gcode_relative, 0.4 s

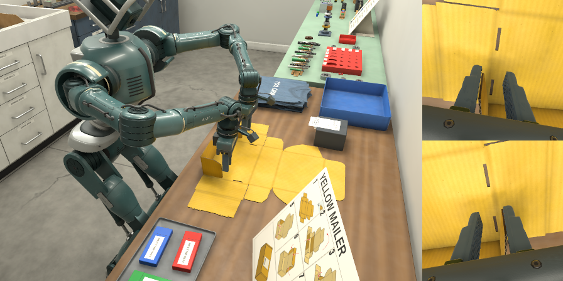R 476 -114 65, 0 1 -100, 9 -100 -1, 28. L 476 127 63, 0 0 -100, -9 -100 0, 28. Base. Camera 737 -983 746, -29 79 -54, 94 34 0

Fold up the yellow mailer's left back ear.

T1 G91 G1 X45.3 Y28.8 Z-7.4 A-0.3 B-0.1 C32.9 S27.7
T2 G91 G1 X42.4 Y37.6 Z-5.7 A0.2 B0.3 C-33.9 S28.0
